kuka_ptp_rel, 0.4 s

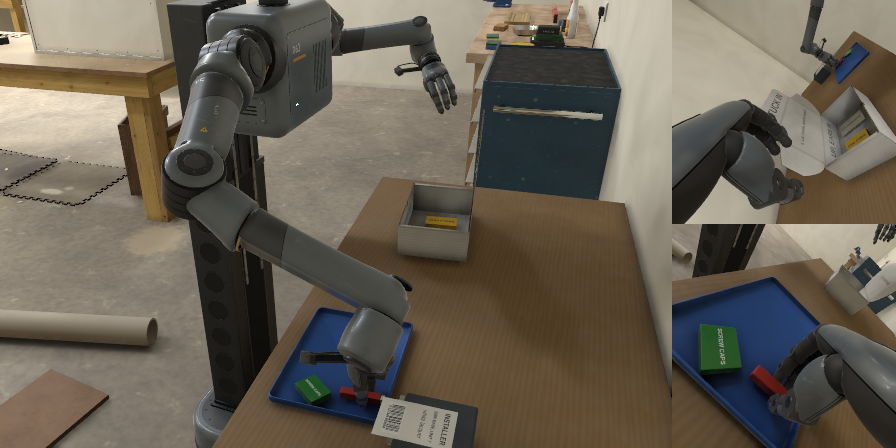R joints 15 68 -33 76 111 -80 -113, 409 -445 22, 0 2 -100, -25 97 2, 11, tips 16 27 124, 24 57 124, 6 54 125, -13 40 58. L joints -48 52 48 117 132 -75 -93, 325 435 254, 44 -28 -85, -27 86 -43, 42, tips 17 -17 124, 26 -75 125, 6 -76 125, -15 -76 121. Torso joints 729. Base. Camera 660 -1161 741, -34 82 -47, 93 37 -2

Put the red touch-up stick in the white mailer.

R: PTP_REL {A1 -2.45, A2 6.89, A3 4.41, A4 8.09, A5 4.04, A6 -1.67, A7 4.41}
R: GRIP(0.0)
R: SET_ring({ring_x 0.0, ring_y 1.0, ring_z -0.5})
L: PTP_REL {A1 0.06, A2 0.08, A3 -0.06, A4 -0.03, A5 -0.02, A6 0.05, A7 0.06}
L: GRIP(41.8)
